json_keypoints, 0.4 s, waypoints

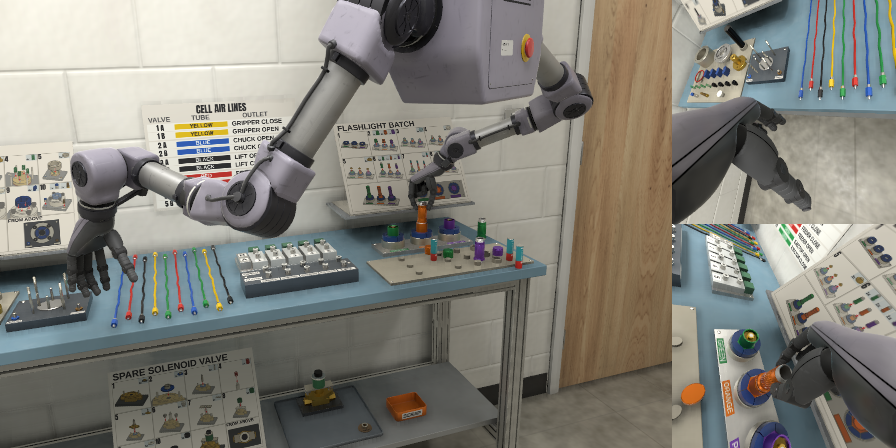R 349 -474 987, -2 -1 -100, 98 19 -2, 11, tips 15 28 124, 22 63 125, 5 45 63, -12 43 55, -28 41 50. L 492 451 1021, -37 -5 -93, -93 -7 37, 96, tips 15 12 123, 26 -105 124, 5 -106 125, -16 -106 122, -40 -102 103. Base. Camera -441 945 1402, 60 -75 -28, -79 -61 -3
{"right": {"points": [351.0, -472.4, 1106.5, 333.8, -476.7, 986.8, 364.4, -470.7, 986.3], "thumb": [15.1, 28.1, 124.4], "index": [21.9, 63.2, 125.2], "middle": [5.0, 45.3, 62.8], "ring": [-11.8, 43.3, 55.5], "little": [-27.9, 40.7, 50.5]}, "left": {"points": [535.7, 456.5, 1132.8, 438.1, 446.5, 1042.7, 545.6, 455.0, 999.9], "thumb": [15.0, 12.0, 123.1], "index": [25.9, -105.4, 124.4], "middle": [5.0, -106.2, 125.3], "ring": [-16.1, -106.3, 121.7], "little": [-39.7, -102.0, 103.2]}, "base": [0.0, 0.0, 0.000]}

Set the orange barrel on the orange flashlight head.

{"right": {"points": [348.1, -472.7, 1104.3, 337.7, -467.4, 984.4, 353.8, -479.3, 984.2], "thumb": [18.2, 40.4, 121.3], "index": [20.9, 51.4, 121.1], "middle": [5.0, 44.4, 62.7], "ring": [-11.6, 43.3, 55.5], "little": [-27.7, 40.7, 50.4]}, "left": {"points": [535.2, 456.4, 1133.1, 437.8, 446.8, 1042.6, 545.5, 455.2, 1000.2]}, "base": [-0.1, 0.1, 0.000]}
